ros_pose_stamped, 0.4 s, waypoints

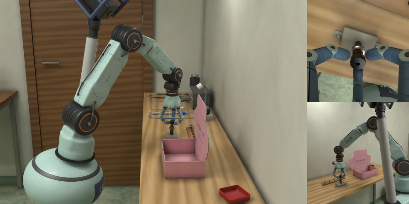R 321 346 74, 1 1 -100, -11 -99 -1, 29, tips 0 -23 133, 19 11 133, -19 11 132. Base. Camera 394 -1421 681, -9 96 -27, 100 9 0
pose: {position: {x: 0.3210, y: 0.3460, z: 0.0744}, orientation: {x: -0.998, y: 0.056, z: -0.004, w: 0.006}}
gripper: {position: 0.0286}
thumb: {thumb_x: 0.0000, thumb_y: -0.0226, thumb_z: 0.1329}
index: {index_x: 0.0194, index_y: 0.0111, index_z: 0.1327}
middle: {middle_x: -0.0189, middle_y: 0.0111, middle_z: 0.1323}
base: {forward: 0.0000, left: 0.0000, turn_left: 0.000}

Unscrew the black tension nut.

pose: {position: {x: 0.3210, y: 0.3459, z: 0.0744}, orientation: {x: -0.982, y: 0.190, z: -0.004, w: 0.006}}
gripper: {position: 0.0288}
thumb: {thumb_x: 0.0000, thumb_y: -0.0227, thumb_z: 0.1329}
index: {index_x: 0.0195, index_y: 0.0111, index_z: 0.1326}
middle: {middle_x: -0.0190, middle_y: 0.0111, middle_z: 0.1323}
base: {forward: -0.0001, left: 0.0000, turn_left: 0.000}
